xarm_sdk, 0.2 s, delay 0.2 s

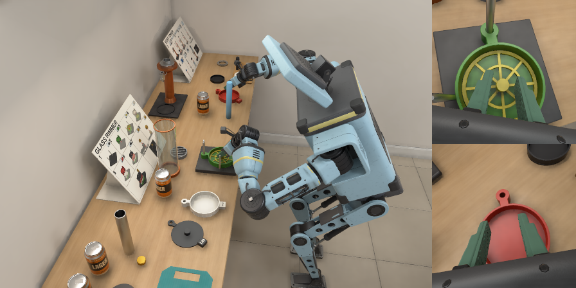R 561 -542 80, 61 -36 -71, -52 -85 -1, 39. L 518 30 60, 56 -27 -78, -41 -91 1, 30. Base. Camera 352 1287 1146, 12 -77 -63, -99 -15 0
right.set_servo_cartesian([560.7, -541.9, 79.9, -178.8, -45.1, -32.2])
right.set_gripper_position(299)
left.set_servo_cartesian([518.3, 30.4, 60.4, 178.9, -38.4, -23.7])
left.set_gripper_position(234)
base.move(0.0, 0.0, 0.0)

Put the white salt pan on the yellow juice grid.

right.set_servo_cartesian([560.6, -542.0, 79.9, -178.8, -45.2, -32.1])
left.set_servo_cartesian([522.8, 65.2, 124.0, 179.1, -39.1, -23.1])
left.set_gripper_position(311)
base.move(0.0, 0.2, 0.0)
